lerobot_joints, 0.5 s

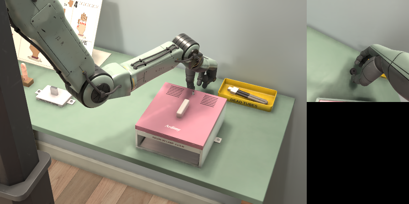R joints 30 17 74 8 -54 -13, 634 -271 43, 0 -1 -100, 94 -33 0, 40, tips 20 27 148, 31 85 150, 8 86 150, -13 49 80. Torso joints 766. Base. Camera -609 -530 1017, 73 25 -64, 33 -94 1
{"j1.pos": 29.8, "j2.pos": 17.1, "j3.pos": 74.0, "j4.pos": 7.5, "j5.pos": -54.5, "j6.pos": -12.9, "grip.pos": 34, "thumb_x.pos": 19.6, "thumb_y.pos": 26.7, "thumb_z.pos": 148.3, "index_x.pos": 30.8, "index_y.pos": 85.2, "index_z.pos": 150.2, "middle_x.pos": 8.4, "middle_y.pos": 85.8, "middle_z.pos": 149.7, "ring_x.pos": -13.5, "ring_y.pos": 48.7, "ring_z.pos": 79.9, "t1.pos": 766.2, "forward.pos": 0.0, "left.pos": 0.0, "turn_left.pos": 0.0}

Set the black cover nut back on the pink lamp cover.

{"j1.pos": 29.9, "j2.pos": 17.6, "j3.pos": 69.8, "j4.pos": 7.9, "j5.pos": -50.9, "j6.pos": -13.5, "grip.pos": 20, "thumb_x.pos": 19.8, "thumb_y.pos": 33.3, "thumb_z.pos": 148.3, "index_x.pos": 30.8, "index_y.pos": 73.6, "index_z.pos": 150.2, "middle_x.pos": 8.4, "middle_y.pos": 76.0, "middle_z.pos": 149.7, "ring_x.pos": -13.5, "ring_y.pos": 48.1, "ring_z.pos": 79.2, "t1.pos": 766.2, "forward.pos": -0.1, "left.pos": 0.0, "turn_left.pos": 0.0}
